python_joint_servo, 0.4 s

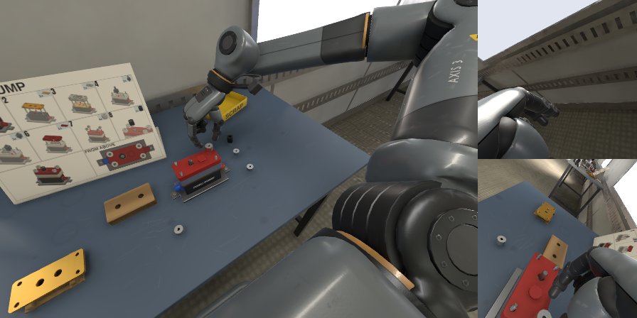R joints 118 87 -124 108 -31 54 107, 472 -156 962, -1 0 -100, 7 100 0, 16, tips 17 24 124, 25 68 125, 6 44 75, -13 40 67. L joints -35 59 64 135 61 -101 45, 312 566 1011, 0 1 -100, -70 -71 -1, 96, tips 17 13 122, 29 -106 123, 6 -107 125, -18 -107 121. Torso joints 532. Base. Camera 117 -42 1285, 57 -35 -74, -52 -85 0
right.servo_j([2.065, 1.519, -2.170, 1.884, -0.534, 0.946, 1.870])
right.gripper.move(0.016)
right.move_thumb(0.017, 0.024, 0.124)
right.move_index(0.025, 0.068, 0.125)
right.move_middle(0.006, 0.044, 0.075)
right.move_ring(-0.013, 0.040, 0.067)
left.servo_j([-0.616, 1.037, 1.124, 2.348, 1.057, -1.762, 0.778])
left.gripper.move(0.096)
left.move_thumb(0.017, 0.013, 0.122)
left.move_index(0.029, -0.106, 0.123)
left.move_middle(0.006, -0.107, 0.125)
left.move_ring(-0.018, -0.107, 0.121)
torso.move(0.532)
base.move(0.000, 0.000, 0.000)

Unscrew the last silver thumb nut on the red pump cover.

right.servo_j([2.029, 1.545, -2.124, 1.894, -0.582, 0.920, 1.950])
right.move_index(0.026, 0.068, 0.125)
right.move_ring(-0.013, 0.040, 0.066)
